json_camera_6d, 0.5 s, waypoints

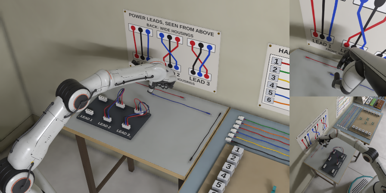R 49 -41 1923, -22 61 76, 57 -55 61, 5, tips 24 47 155, 26 86 157, 9 62 105, -14 57 94, -30 55 85. Base. Camera 2030, -6 -77 -64
{"arm": {"position": [0.049, -0.041, 1.923], "rotation": [-0.790, -0.569, 0.229, 0.572, -0.549, 0.610], "gripper": 0.005, "thumb": [0.024, 0.047, 0.155], "index": [0.026, 0.086, 0.157], "middle": [0.009, 0.062, 0.105], "ring": [-0.014, 0.057, 0.094], "little": [-0.030, 0.055, 0.085]}, "base": [0.000, 0.000, 0.000]}

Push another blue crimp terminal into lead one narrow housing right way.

{"arm": {"position": [0.041, -0.011, 1.958], "rotation": [-0.778, -0.601, 0.182, 0.570, -0.554, 0.607], "gripper": 0.005, "thumb": [0.024, 0.048, 0.155], "index": [0.025, 0.087, 0.157], "middle": [0.009, 0.062, 0.106], "ring": [-0.014, 0.057, 0.094], "little": [-0.030, 0.055, 0.085]}, "base": [0.000, 0.000, 0.000]}
